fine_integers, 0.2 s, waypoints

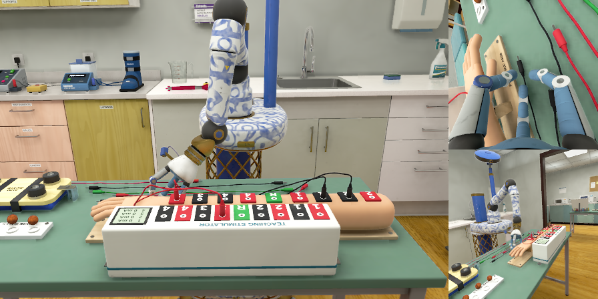R 494 -224 836, 31 -65 -70, -30 63 -72, 24, tips 0 -20 147, 17 10 147, -17 10 147. Base. Camera 1356 -24 1297, -94 -1 -34, -1 100 -2
49409,-22408,83558,-6137,26767,-11334,2405,0,-2019,14700,1732,993,14692,-1728,992,14682,0,0,0

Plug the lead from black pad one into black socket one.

49478,-22546,83299,-6136,26751,-11327,2393,0,-1974,14650,1785,1048,14701,-1705,976,14671,0,-7,-2
